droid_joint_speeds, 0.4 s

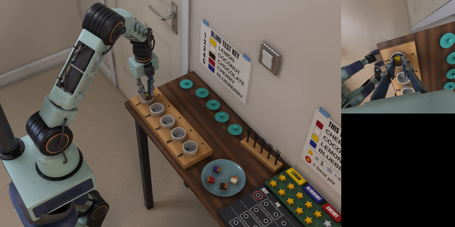R joints -3 36 27 107 -23 42 -46, 468 192 893, 1 0 -100, 100 -2 1, 21. Torso joints 362. Base. Camera -136 -929 2164, 36 57 -74, 83 -56 -2

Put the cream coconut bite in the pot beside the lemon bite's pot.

[0.01, -0.02, 0.01, 0.00, 0.01, 0.01, -0.01, 0.80, 0.000, 0.000, 0.000, 0.000]
